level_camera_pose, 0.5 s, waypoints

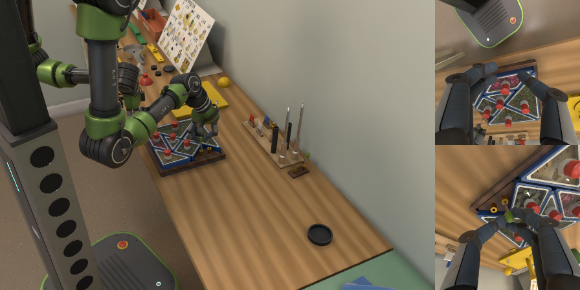R -50 877 1144, -11 97 19, -99 -13 9, 0, tips 0 -9 145, 12 14 148, -12 3 145. L -283 863 1193, 0 100 -4, -8 4 100, 32, tips 0 25 145, 12 -24 147, -12 -24 146. Base. Camera 1774, 0 62 78, 100 0 0
R487719536489597519401487509000t500500500i500500500m500500500 L429716548500600496492504600032t500500500i500500500m500500500 B500500500

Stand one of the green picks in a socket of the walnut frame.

Rt500505498i500487494m500499500 Lt500501500
